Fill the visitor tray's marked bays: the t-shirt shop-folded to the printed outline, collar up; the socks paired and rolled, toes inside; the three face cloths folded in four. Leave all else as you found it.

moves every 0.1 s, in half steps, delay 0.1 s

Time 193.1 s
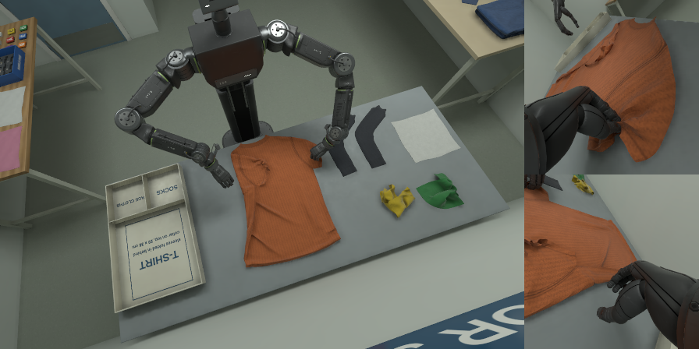C570 R443765341500600500574500433035t513515605i517563605m503563605r489563602l477565591e359692378 L553794383500600500590500544000t512469605i518457606m503458605r489461602l477460592e575706450

hold
hold
R502500502
hold
R502500502
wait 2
L496494502
L494484501
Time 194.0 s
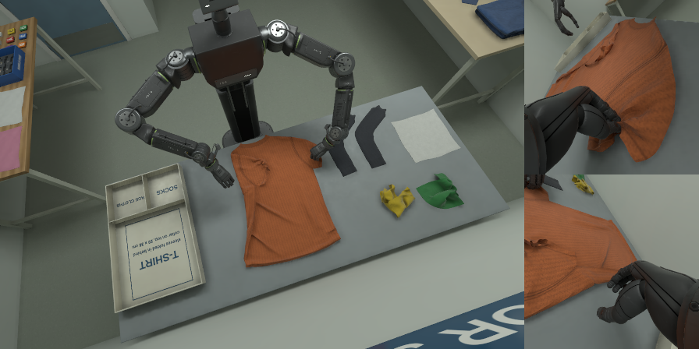C570 R443765341500600500574500433035t513515605i517563605m503563605r489563602l477565591e359692378 L553794383500600500590500544000t512469605i518457606m503458605r489461602l477460592e575706450

L490472499500498500500
L488462497e508472503
L482454498500496500500
L478452496500496500500
L473452495500494498500
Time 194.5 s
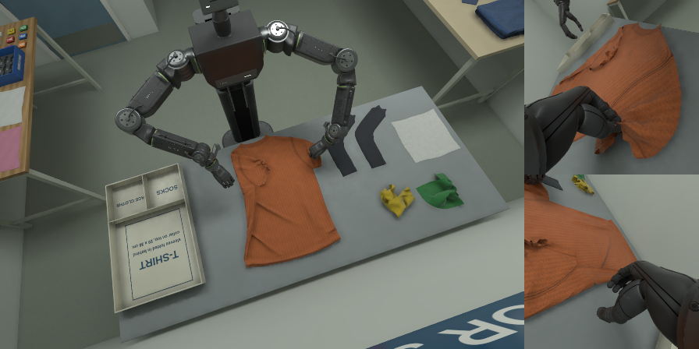C570 R443765341500600500574500433035t513515605i517563605m503563605r489563602l477565591e359692378 L551788383500600500589500545000t511468605i518458606m503458605r489461602l477460592e576702451

L471456493500494498500
L467458491502492498500
L465460491502490498500
L461460490504490496500
L459460488502490496500
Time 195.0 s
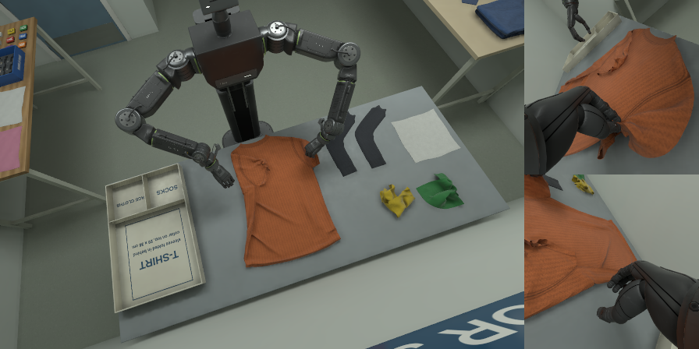C570 R443765341500600500574500433035t513515605i517563605m503563605r489563602l477565591e359692378 L544778381502600501586498551000t511468605i518458606m503458605r489461602l477460592e578696451

L455464488504490496500e496470478
L453468489504488496500e493468473
L451474489504488496500e491466467
L452478487502488496500e489472465
L450482487504488496500e486478463
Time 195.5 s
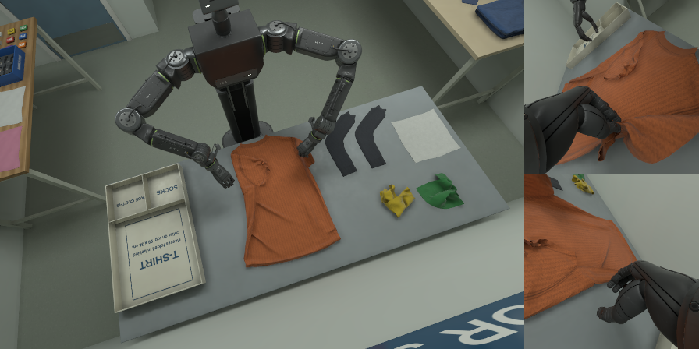C570 R443765341500600500574500433035t513515605i517563605m503563605r489563602l477565591e359692378 L534772378505600504581493558000t511468605i518458606m503458606r489461602l477460592e577689447

L450482487504488496500e485490465
L448484487505488493500e484490463
L446486485505486493500e480484458
L446490485505486493500
L446490485503486494500
